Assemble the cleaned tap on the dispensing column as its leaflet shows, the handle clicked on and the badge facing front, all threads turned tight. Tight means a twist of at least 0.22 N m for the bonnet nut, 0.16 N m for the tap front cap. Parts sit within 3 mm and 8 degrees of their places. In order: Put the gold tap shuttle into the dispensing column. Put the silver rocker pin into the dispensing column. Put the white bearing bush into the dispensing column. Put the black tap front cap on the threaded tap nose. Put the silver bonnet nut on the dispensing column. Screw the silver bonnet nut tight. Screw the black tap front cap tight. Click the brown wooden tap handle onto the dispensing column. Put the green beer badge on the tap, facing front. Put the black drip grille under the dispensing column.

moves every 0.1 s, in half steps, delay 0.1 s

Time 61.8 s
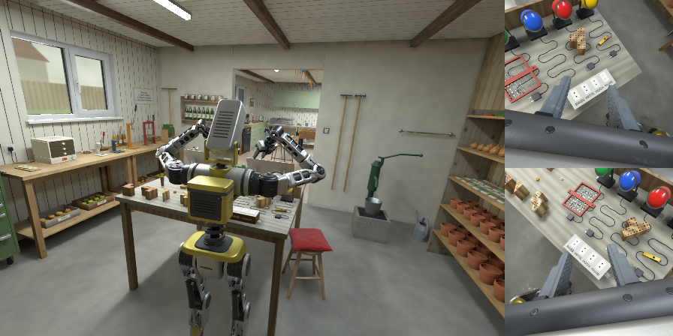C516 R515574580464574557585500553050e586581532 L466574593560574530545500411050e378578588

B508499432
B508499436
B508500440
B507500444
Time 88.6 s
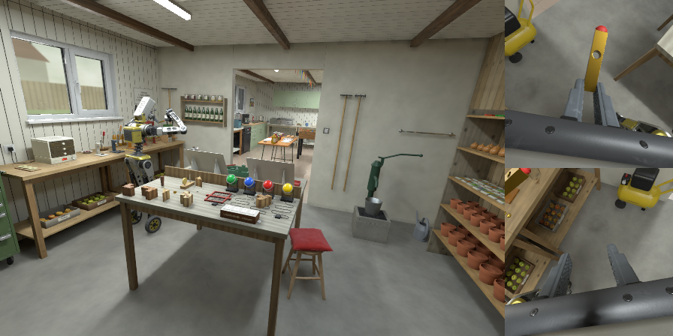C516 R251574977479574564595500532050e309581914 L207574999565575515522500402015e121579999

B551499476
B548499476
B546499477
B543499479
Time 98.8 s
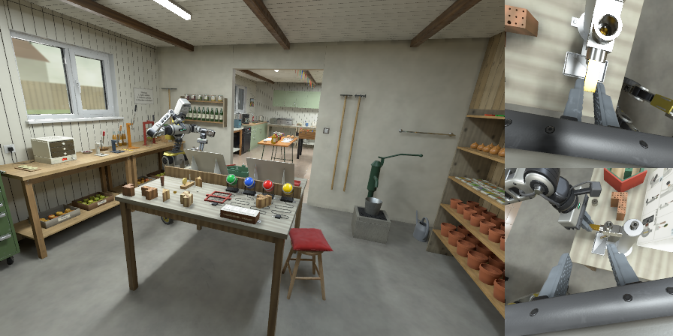C516 R324574878567574506508500400050e251583837 L363632881488594468406499533015e377596969

L492498479
L496498489
L499500497
hold
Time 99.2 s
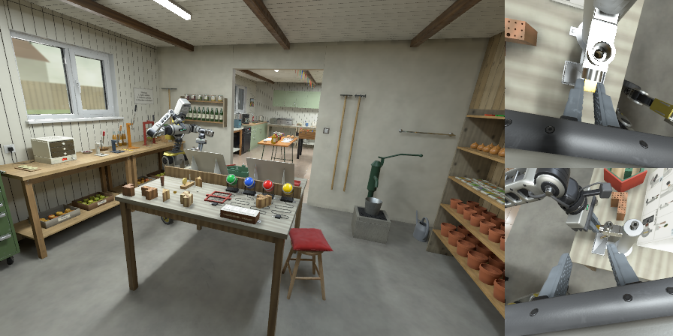C516 R324574878567574506508500400050e251583837 L361632876488594468406500533015e375595964

hold
L499500497500500500515
hold
L500500500
hold
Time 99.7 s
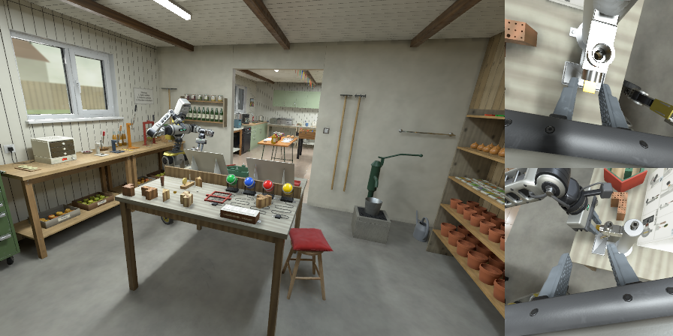C516 R324574878567574506508500400050e251583837 L361632876488594468406500533030e375595964

L502498505
L509486524
L515470547500498500500
L514452564496494500500
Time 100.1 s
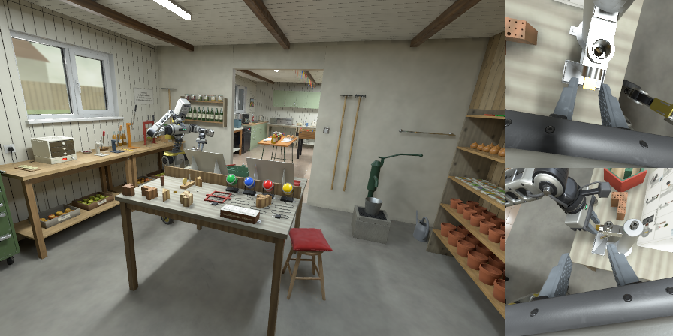C516 R324574878567574506508500400050e251583837 L362631878488594468406500533030e376595966

L508440571490490502500
L503432572488484503500
L501426572486480502500
L500422571484480501500
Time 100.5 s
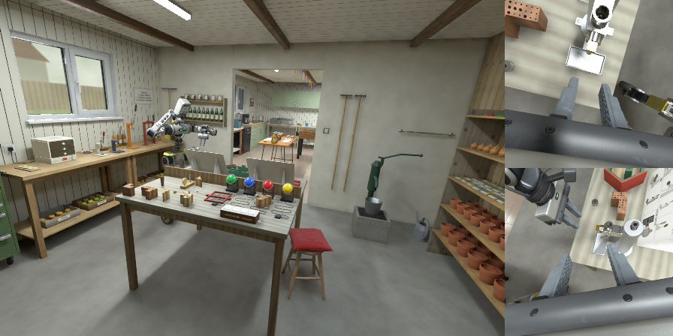C516 R324574878567574506509500400050e251583837 L364619893491592461403501525030e383592981

L497422572484480501500
L497422572486480502500
L499422572486480502500
L499422572486480502500
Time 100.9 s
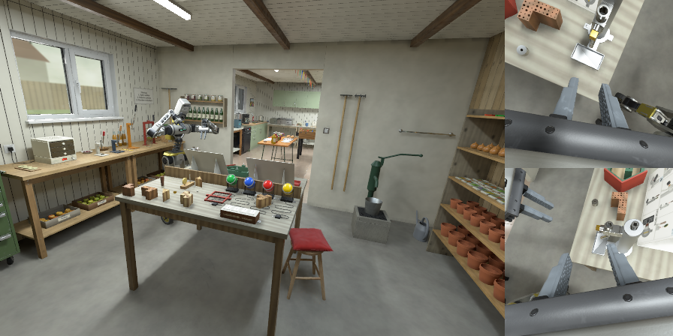C516 R324574878567574506509500400050e251583837 L364602909497586449401503510030e387587997

L499422572483480503500
L499422572483480503500
L500424571486480502500
L499436557488484501500
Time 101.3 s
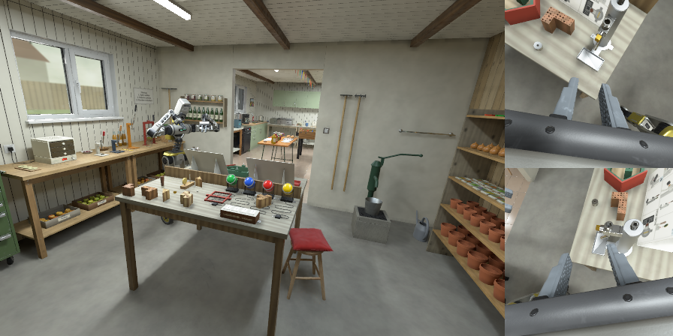C516 R324574878567574506509500400050e251583837 L364585925505579439400502494030e387582999

L500452542490490502500
L500474522495494502500
hold
hold
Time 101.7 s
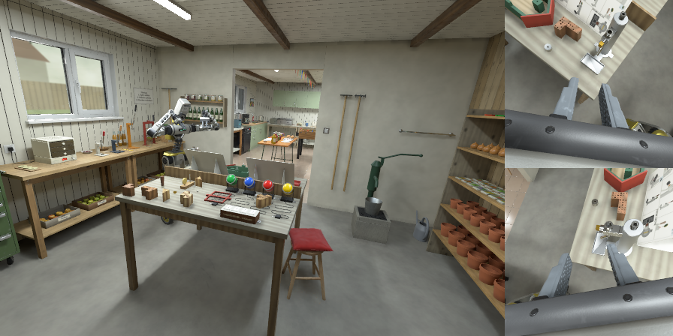C516 R324574879567574506509500400050e251583837 L364574934510574434401500485030e385578999

hold
R514500518500494500500
R530498534500488500500
R542498547499484502500
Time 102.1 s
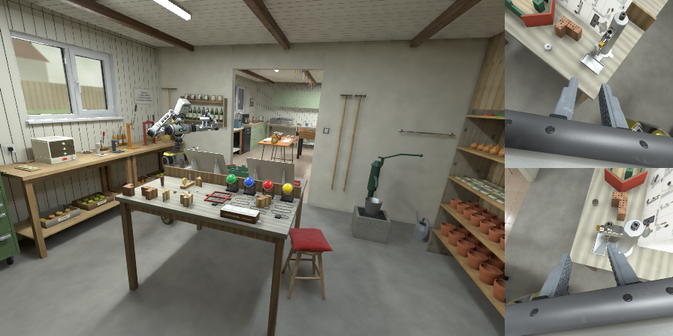C516 R325574880567574507510500401050e253583837 L363574934510574434401500485030e385578999

R546500553500482500500
R539498548500484500500
R528498535500488500500
R514500518
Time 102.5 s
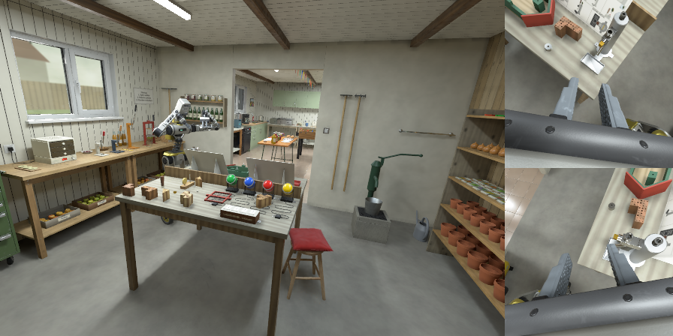C516 R334574890565575515522500403050e267581839 L364574934510574434401500485030e385578999

R505500504501498498500
hold
hold
hold
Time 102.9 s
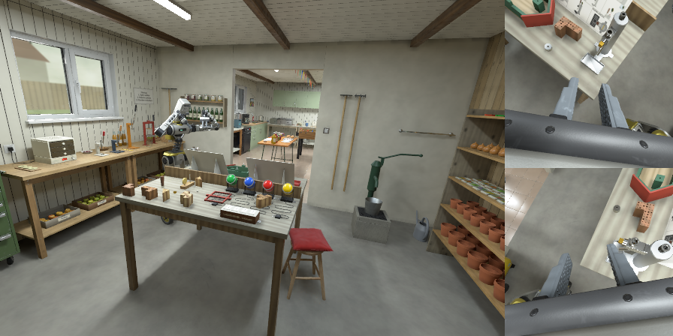C516 R336574893565574517525500403050e270581839 L363574934510574434401500485030e385578999

B499500503
B498500508
L499500502 B497500514
B496500520
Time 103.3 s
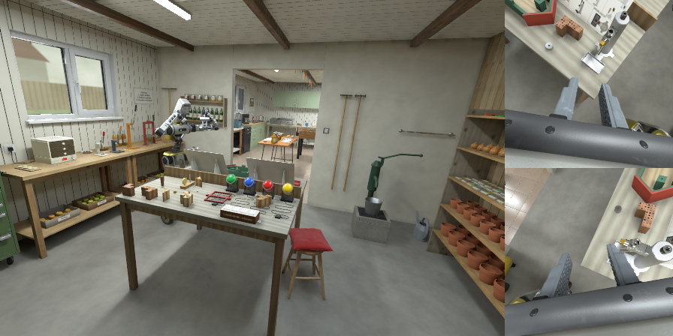C516 R337574894565574518527500404050e270581839 L363574936511574434401500483030e384578999

B495500525
B493500530
B492500536
R499500502 L499500502 B491499541
